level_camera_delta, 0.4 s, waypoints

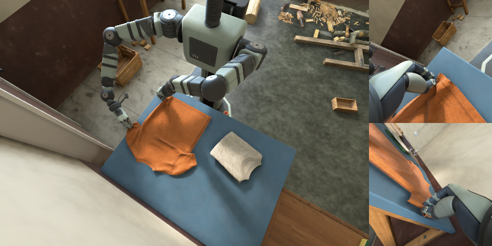R -340 890 350, 28 87 -41, 50 -49 -71, 0, tips 11 30 105, 17 42 105, 4 41 106, -11 38 102. L -152 899 532, 9 99 -5, 85 -11 -52, 0, tips 15 -42 101, 17 -49 106, 4 -40 102, -10 -41 102. Base. Camera 1748, -4 93 37, 100 5 0

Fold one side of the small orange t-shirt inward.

R511473493t503516494i499490496m500495497r500501500 L505489498500500501500t503473481i499524488m500505497r500499500 B499500500
